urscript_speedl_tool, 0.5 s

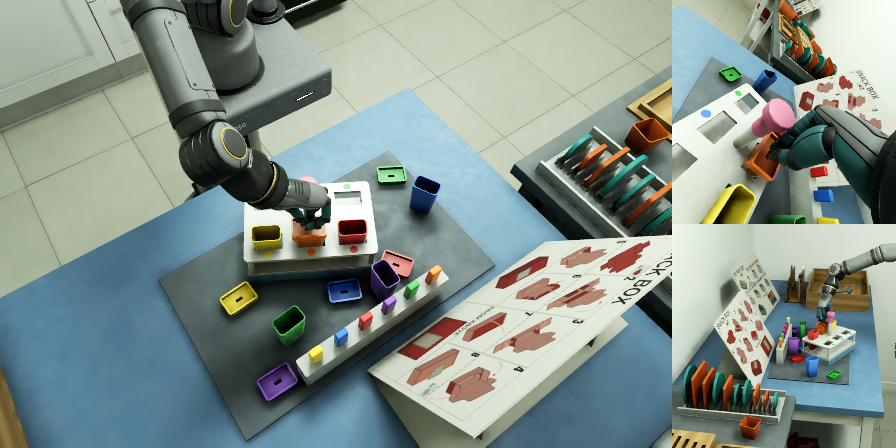R -32 634 372, 0 100 0, 100 0 8, 0, tips 12 33 104, 18 40 105, 3 41 105. Base. Camera 785, 1 87 50, 100 -2 0

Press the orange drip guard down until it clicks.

speedl(in_tool([0.000, -0.002, 0.041, 0.00, 0.00, 0.00]), a=5)
rq_move(255)
set_thumb([0.000, 0.000, 0.000])
set_index([0.000, 0.000, 0.000])
set_middle([0.000, 0.000, 0.000])
set_base([0.000, 0.000, 0.000])
